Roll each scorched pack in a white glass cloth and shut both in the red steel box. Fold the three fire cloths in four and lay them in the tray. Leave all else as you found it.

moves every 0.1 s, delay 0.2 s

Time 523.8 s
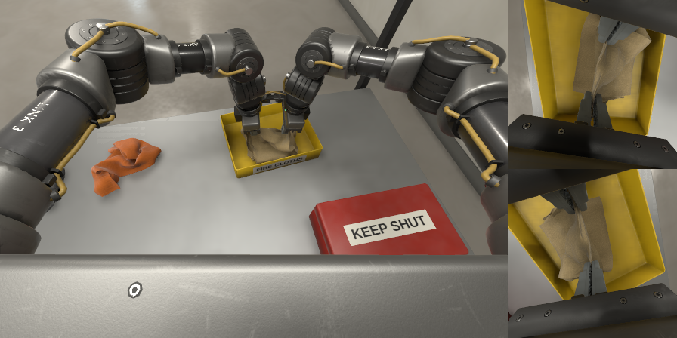C561 R525646364491598515496485599002e584560328 L500646363508598515504515401006e441557330 E500561

R501466492504499500500e509470500 L501466491505499500500e497469502
R500464494505499501500e508470499 L500464493505499501500e499461500
R499463494506500500500e505465498 L499463493505499501500e500459499
R498461495506500500500e504463497 L498461494506500500500e499457497
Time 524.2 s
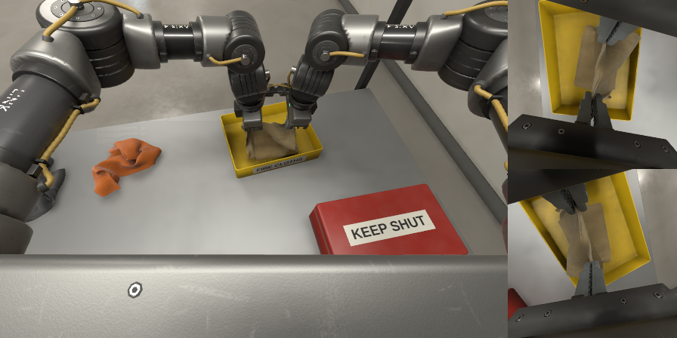C561 R526633360490597520495479598002e588548327 L501633358508597522505521402006e439546331 E500561

R497460495506499500500e501461496 L497460494506500500500e499455495
R496461495506499500500e500460495 L496461494506499501500e499459493
R496460495506499500500e499463494 L496460495506499501500e500459491
R496460495506500500500e498464493 L496461495506500500500e499458489
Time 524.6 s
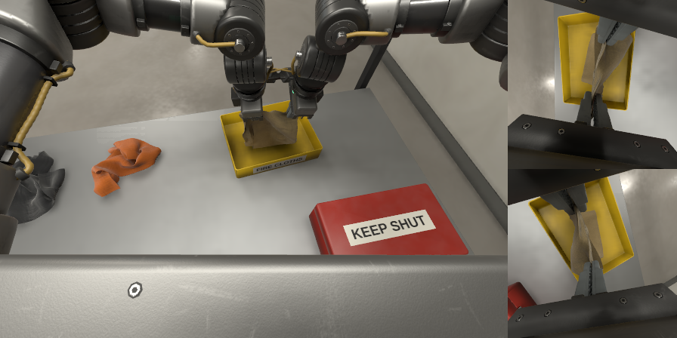C561 R525618358490595528495471596002e589533326 L500618356507595530505529404006e438529329 E500561

R496461494505501501500e496461491 L495462494505501500500e496462488
R494462494505501500500e494461490 L495462494504501500500
R493463493504502500500e492465490 L493462495504501500500e493466487
R492464493504502500500e490463488 L492463496504502500500e493463484
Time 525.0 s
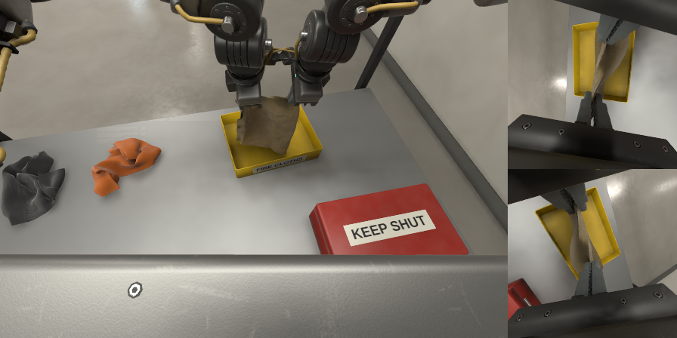C561 R524604356489593535495464593002e588522324 L498604354507593536505536407006e437517326 E500561

R492466494504502500500e490464486 L492466495504502501500e492467484
R494474495e492474489 L494474496e493478489
R496483496502500500500e496485493 L496483497
R498492499 L498491500501500500500
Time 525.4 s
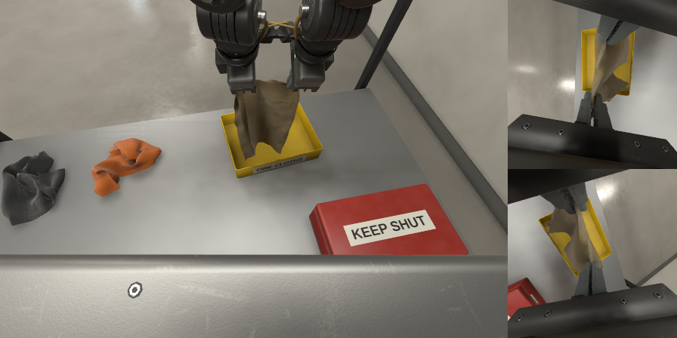C561 R521588353490591541498458591002e584505318 L496588352508591542503542409006e434502320 E500561

hold
L500500501
R500499500
hold
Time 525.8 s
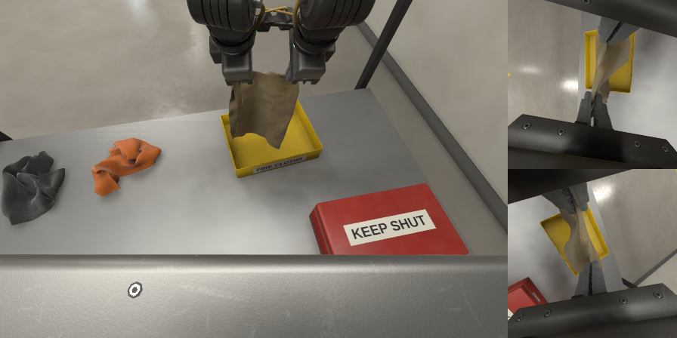C561 R520585352490590542497458590002e583503317 L495585352508590543502543410006e433501319 E500561

hold
R500500500
hold
hold
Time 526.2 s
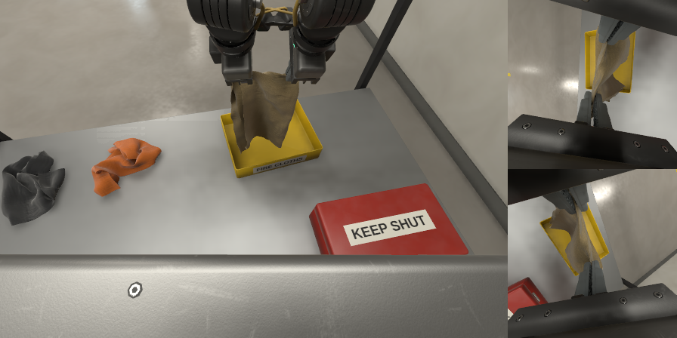C561 R520585352490590542497457590002e583503317 L495585352508590543502543410006e433501319 E500561

hold
B497500502
B488500506
B475500513
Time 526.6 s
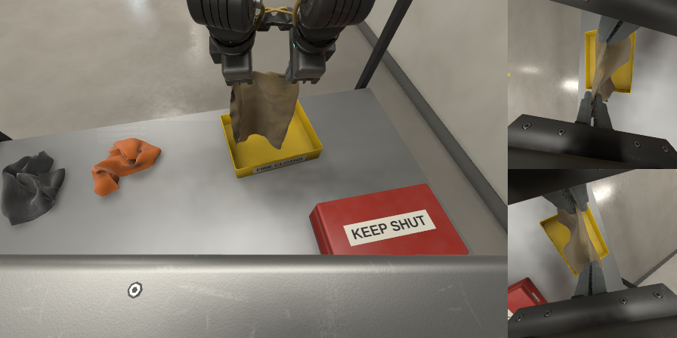C561 R520585352490590542497458590002e583503317 L495585352508590543502543410006e433501318 E500561

B462499519
B451499525
R498497494 B443499528
R499498497 L499498496 B439498530
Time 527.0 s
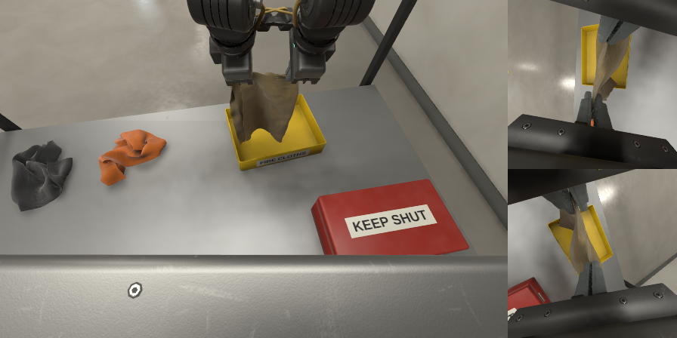C561 R520586352490590542497458591002e582503313 L495586351507590542502542409006e432501313 E500561

B438498531
B439498529
B444499526
B453499523
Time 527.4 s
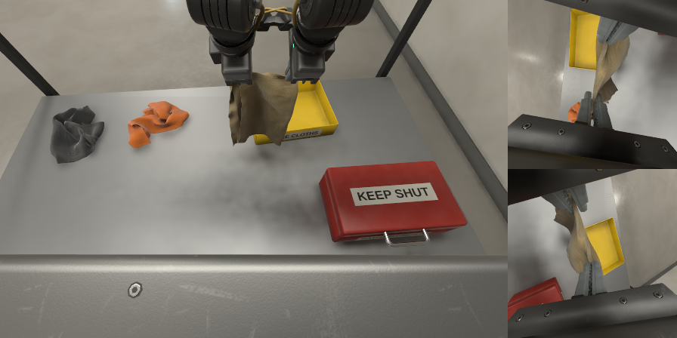C561 R520585353490590542497457590002e582503315 L495585352508590543503543410006e432501315 E500561

B463499518
R501502503 L501502504 B475499513
B489500505
hold
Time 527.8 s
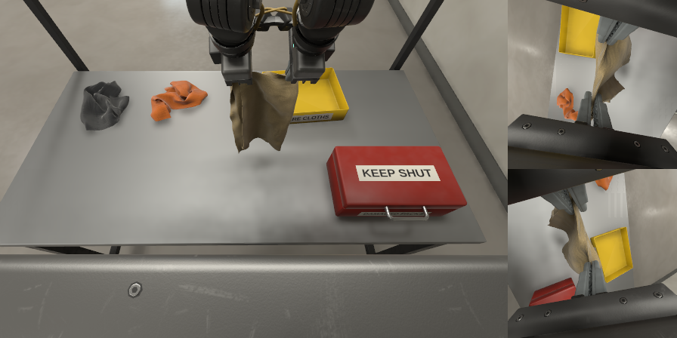C561 R520585353490590543497457590002e583503319 L495585352508590543502543410006e433501320 E500561

hold
hold
hold
hold
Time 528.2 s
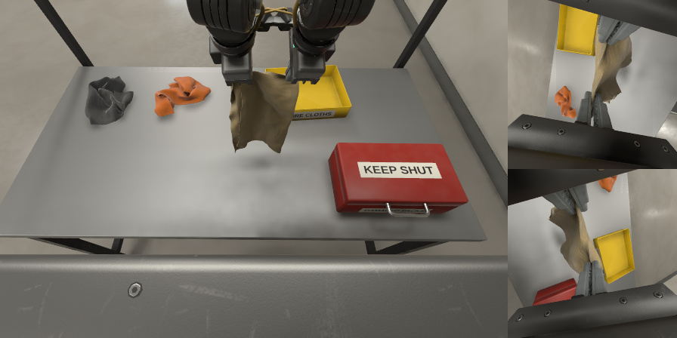C561 R520586352490590542498458591002e583503316 L495586352507590542502542409006e433501318 E500561

hold
R497501495498500500500 L496501495498500500500
R492502489496500500500 L492502489496500500500
R485503477494501500500 L485503478494501500500
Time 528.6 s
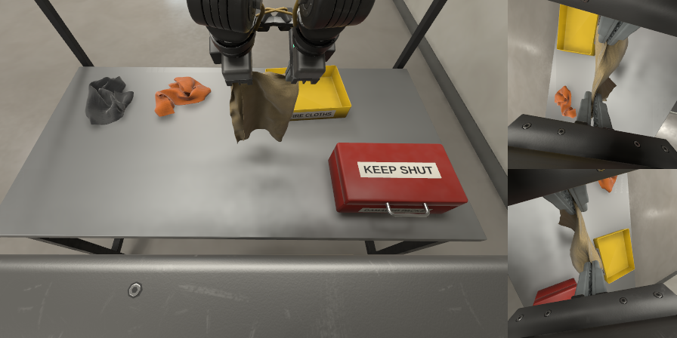C561 R520585352490590542498457590002e583503318 L495585352508590543502543410006e433501319 E500561

R478504466491501500500 L479504468491501500500
R476506460489501499500 L476506462489501499500
R477508460488501499500 L477508461488501499500
R481510463488501500500 L481509463488501500500e478502498
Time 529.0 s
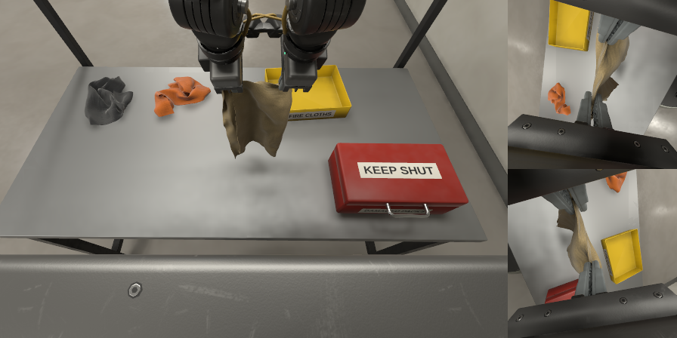C561 R513587342490594534499466594002e576502318 L488587342508594534501534406006e424501318 E500561

R485510464488501500500 L485510465488501500500e483502498
R490510465488501500500 L490510465488501500500
R494511465488501500500e493506503 L493511465487501500500
R496512465488500500500e497508504 L496511465488501500500
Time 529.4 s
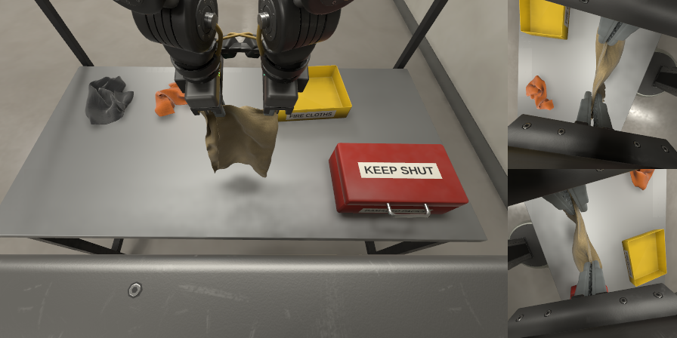C561 R506590328491598519500481598002e569504319 L481590328509598519500519402006e417502318 E500561

R498513466489500500500e498510505 L498513466489500500500
R499515469489500500500e499514507 L500515469489500500500
R501517474490500500500e500516508 L501516475490500500500
R501517486493500500500 L500517486493500500500
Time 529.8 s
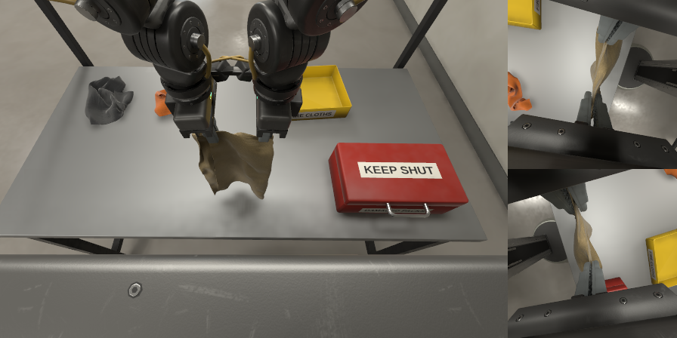C561 R505595314492600504501496600002e568508322 L480595314509600503500504400006e416506320 E500561

R500518496496500500500 L500519496
R499519504 L500520504498500500500
R500519508 L500519508
R501518513501500500500 L500517512501500500500
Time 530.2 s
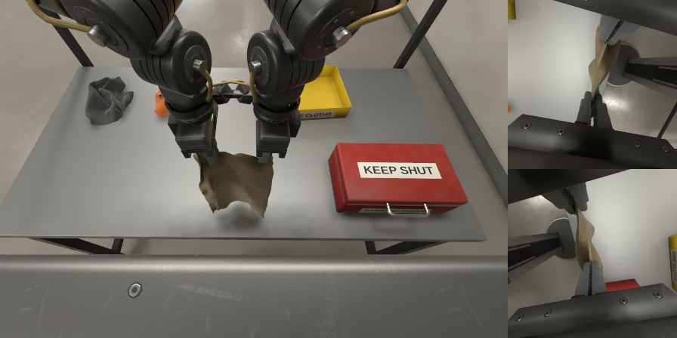C561 R505601309492600495500505600002e567513324 L479601309509599496500496400006e416511322 E500561

R500516517502500500500 L500515517502500500500
R500515523503500500500 L500514523503500500500
R500514528504500500500 L500514528503500500500
R500514530503500500500 L500515530504500500500
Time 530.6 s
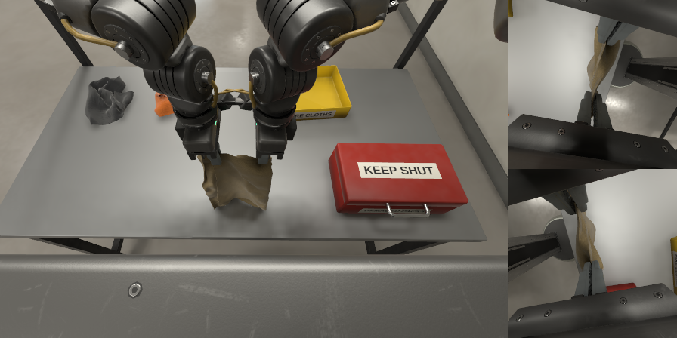C561 R505608314492600496500504600002e567519326 L480608314509600496500496400006e417517324 E500561

R500515530503500500500 L500515530
R500516528503500500500e499510502 L500517528503500500500e503510504
R500518527503500500500e498511503 L500518527503500500500
R500519526503500500500e498512503 L500519526503500500500
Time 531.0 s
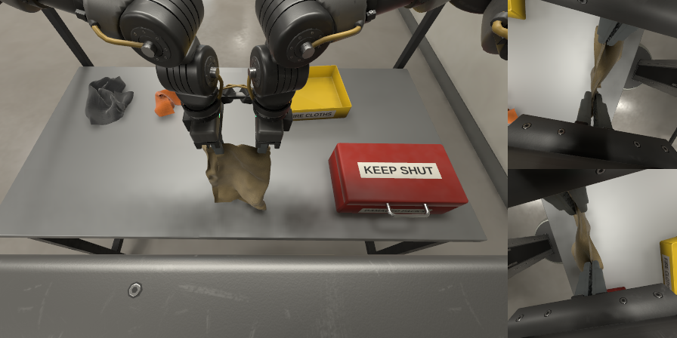C561 R505615326492600500500500600002e567524327 L480615326509600500500500400006e417523326 E500561

R500520526503500500500e497513503 L500519525503500500500
R500521526 L500520526
R500521525502500500500 L500522525502500500500
R500522524502500500500 L500522525502500500500
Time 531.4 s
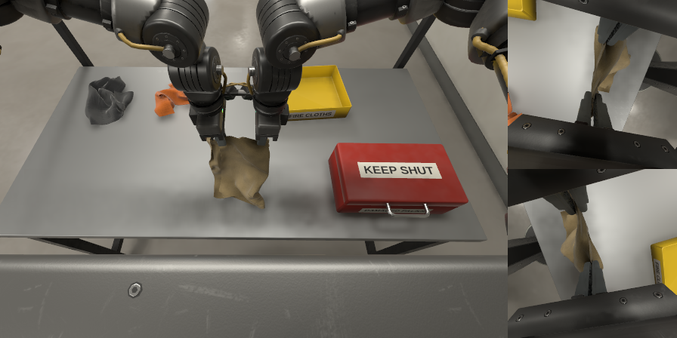C561 R505622336492600503500497600002e566528328 L480621336509600503499503400006e418527328 E500561

R501523524503500500500 L500522524502500500500
R501523524 L499523524502500500500
R500523523 L500524523502500500500
R500524522501500500500 L500524522502500500500
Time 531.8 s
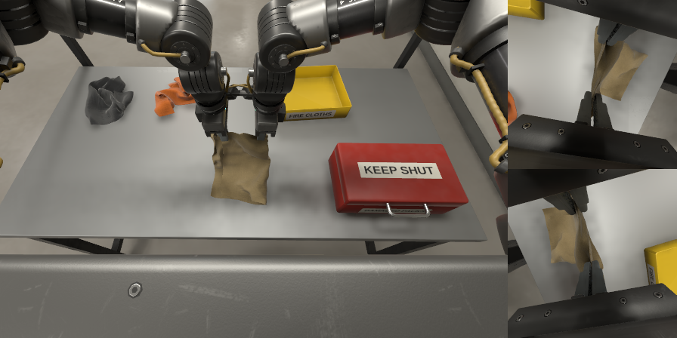C561 R505631347492599506500494600002e563536330 L480631347509599505499505400006e421536329 E500561

R500524522502500500500 L500524522502500500500
R500524522 L500523521
R500523521502500501500 L500523521502500500500
R500522519 L500522519501499500500e511514502
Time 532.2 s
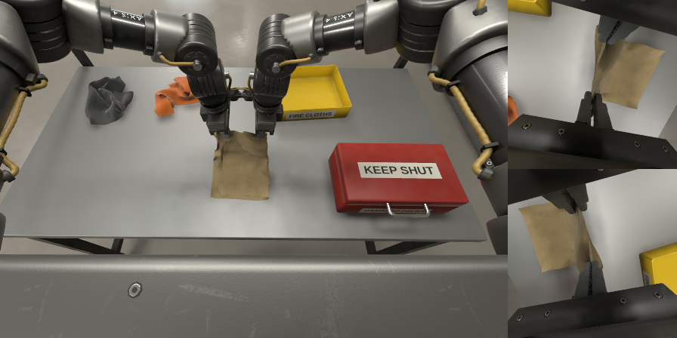C561 R505641355492599507500493600002e560544330 L480641356509599507499507400006e424543331 E500561

R500521518500500500500 L500521518
R500520517 L500520517499500500500
R500520516499500500500 L500520516
R500519515499501500500 L500520515499500500500
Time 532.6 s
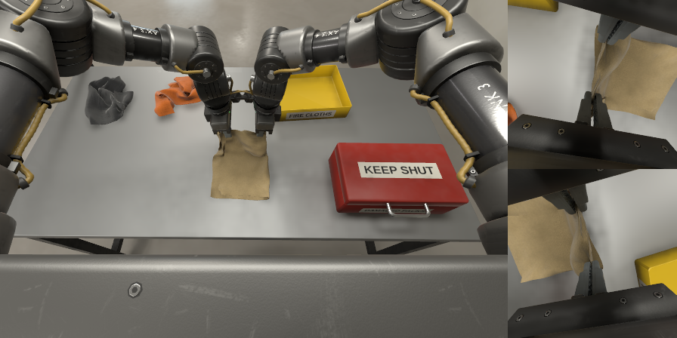C561 R505650363491599508500492600002e556551330 L480649363509599508500508400006e429549331 E500561

R500518514499501500500 L501518515499500500500
R500516513498500500500 L500516513498500500500
R500514511497500500500 L500514511497500500500
R500513510497500500500 L500512509497500500500
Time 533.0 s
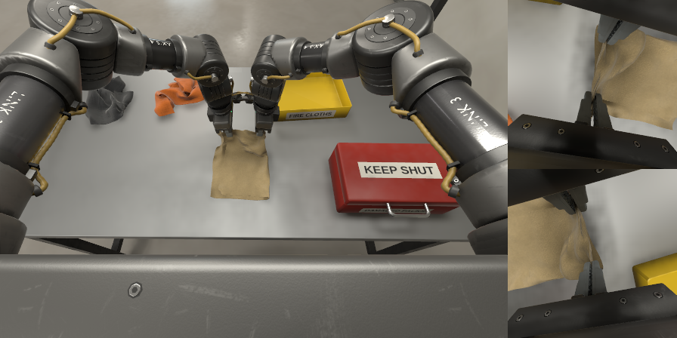C561 R505657369491599506501494600002e550558329 L480657369509599506499506400006e435556331 E500561

R500511508497500500500 L500511508497500500500
R500508505 L500507505
R500504503498500500500 L500504503499500500500
L500502501
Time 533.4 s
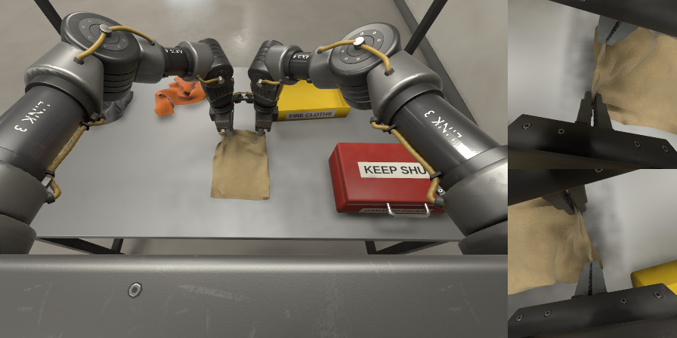C561 R505662373491600501501499600002e543563327 L480662373509600501499501400006e441561330 E500561

hold
hold
hold
L500499500500500500497
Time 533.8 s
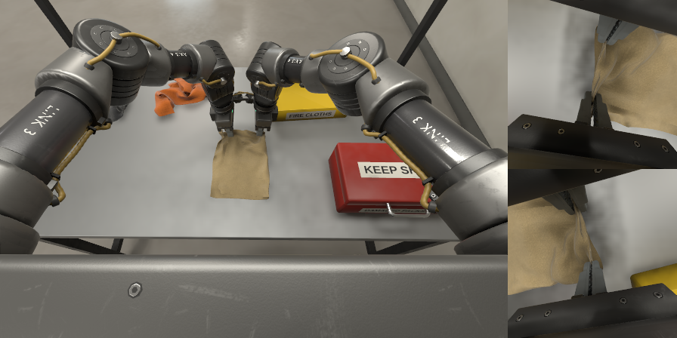C561 R505663373491600500500500600002e542564326 L480663373509600501499501400006e441561330 E500561

R500500500500500500510 L500499501499500500503
R500500501500500500507
R500500501499500500513 L500500501499500500509
L500500501499500500500
R500499501499500500513 L500499501499500500506
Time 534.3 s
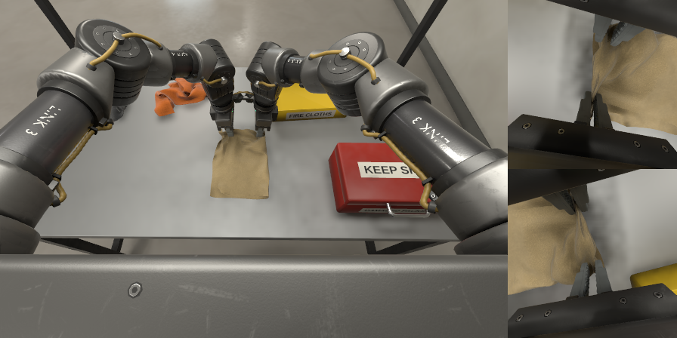C561 R505663374491600500500500600009e541565326 L480663374509600500499500400015e442562330 E500561

R500499500499500500500 L500498500499500500500
R500498500499500500506 L500498499499500500507
R500498500499500500500 L500498500499500500500
R500497500499500500505 L500497500499500500504
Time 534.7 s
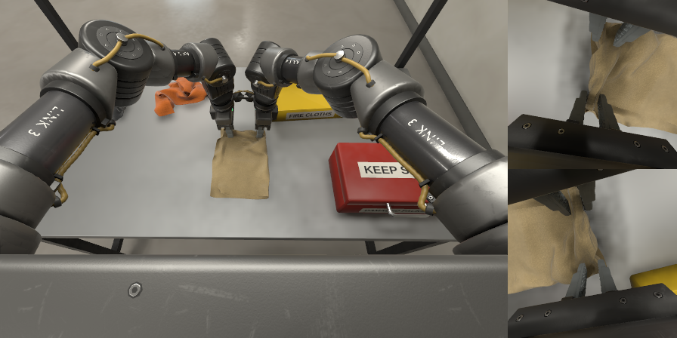C561 R505662374491600498500502600028e540565326 L480662374509600498499498400028e443562330 E500561

R500493499 L500493499499500500500
R501487499499500500503 L500487498499500500504
R501478497 L500478497
R501472495500500500503 L499472495
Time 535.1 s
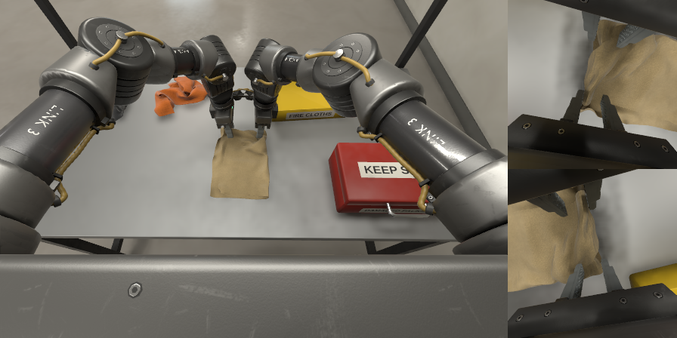C561 R505661374491600497500503600036e539564326 L480661374509600497499497400036e443561330 E500561

R501475492 L498475493
R502484489501500499500 L498485489501500501503
R502493480501500498500 L498493481502500502500e483488501
R502498470502500497500 L497498471503501502500e478488501
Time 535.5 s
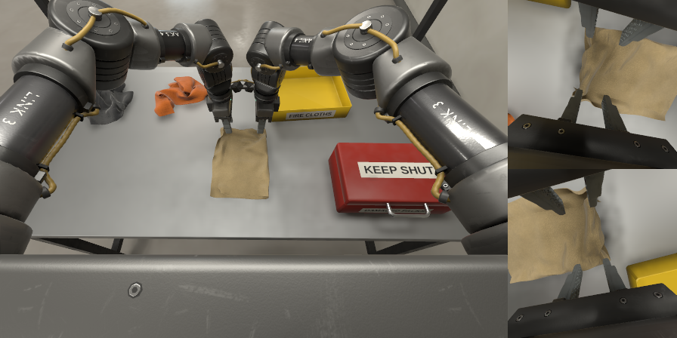C561 R505651371491600498500502600039e547555329 L479651371508600497499497400039e437553331 E500561

R502500458502500498500 L496500460503501502500
R502500449503500498503 L496501451502501502500
R502500443503500498500 L496500445502501503500
R502501441503500497500 L496500443502502503503e485497499
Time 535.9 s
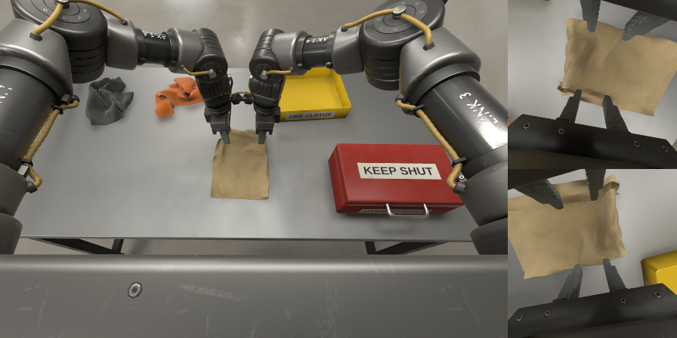C561 R506652359494600500501500600039e554553330 L478652359506600501499501400039e431550331 E500561

R502501443502500497500 L496501445503502502500e491497500
R501501447502500498500 L496502449502501502500
R501501455501500498500 L497502457502501502500
R501504462501500498500 L499503464501501502500
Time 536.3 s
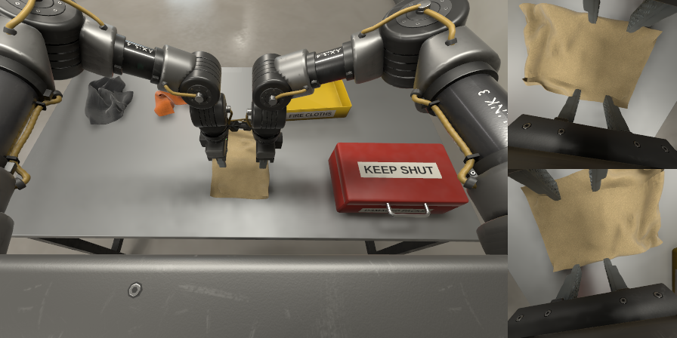C561 R507651334498600506501494600042e561553330 L476651336502600506497506400042e423548331 E500561

R500508470 L500507471
R500512475 L500512475
R500516480 L500516480
R500517484 L500517484
